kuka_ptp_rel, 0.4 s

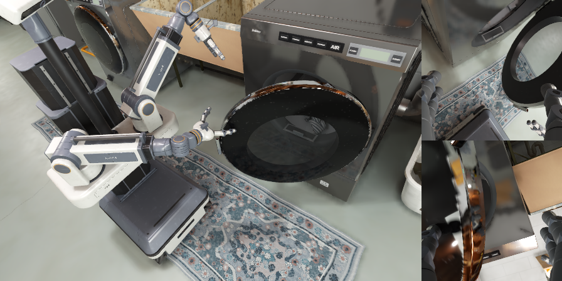R joints -40 85 11 74 -52 -157, 374 341 745, -2 96 -26, -96 5 28, 126, tips 0 -75 145, 12 73 146, -12 74 146. L joints 84 127 26 31 -109 79, 213 565 906, 51 16 -85, 75 -57 34, 126, tips 0 75 146, 12 -74 147, -12 -74 147. Torso joints 336. Camera 970 -224 1504, -53 43 -73, 75 64 -16

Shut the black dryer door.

R: PTP_REL {A1 -10.43, A2 -1.08, A3 31.5, A4 3.96, A5 7.91, A6 -0.65}
R: SET_thumb({thumb_x 0.0, thumb_y -1.2, thumb_z 0.5})
